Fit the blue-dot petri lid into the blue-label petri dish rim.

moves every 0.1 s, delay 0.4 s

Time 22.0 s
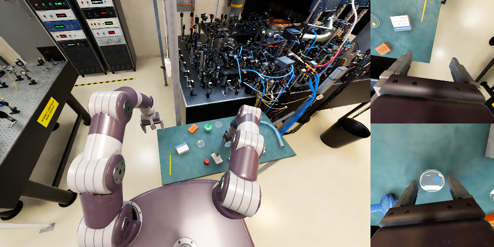C552 R582726379500600500408500461076e568608346 L451668368500600500402500479094e449565314

R500471499
R500477499
R499484499
R499490499
hold
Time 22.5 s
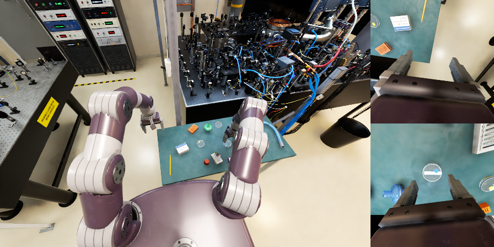C552 R582711379500600501408501461076e567593344 L451668368500600500402500479094e450565315

R500498500
hold
hold
hold
hold
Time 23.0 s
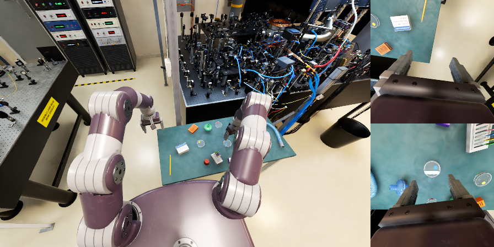C552 R582705379500600500408500461076e567590343 L451668368500600500402500479094e450565315

hold
hold
hold
hold
hold
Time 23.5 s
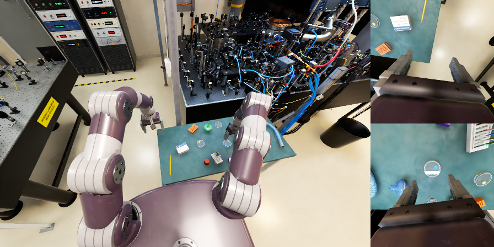C552 R582705379500600500408500461076e567590343 L451668368500600500402500479094e450565315

hold
hold
hold
